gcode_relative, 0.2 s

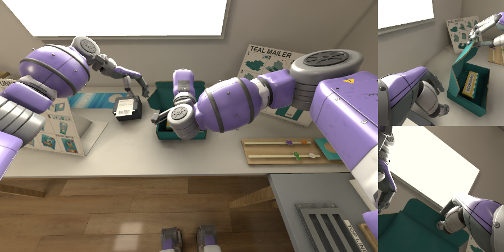R 562 -4 1038, 77 -4 -63, 63 -4 77, 0, tips 15 44 123, 22 56 126, 4 56 126, -13 57 123. L 592 174 963, -39 -23 -89, -71 69 14, 33, tips 15 -23 124, 21 -71 126, 4 -71 125, -12 -71 122. Base. Camera 148 -5 1328, 59 -4 -80, -7 -100 0

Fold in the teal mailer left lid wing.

T1 G91 G1 X-3.9 Y0.2 Z-5.7 A-0.4 B-7.7 C0.1 S0.0
T2 G91 G1 X0.0 Y0.0 Z0.0 A0.0 B0.0 C0.0 S33.2
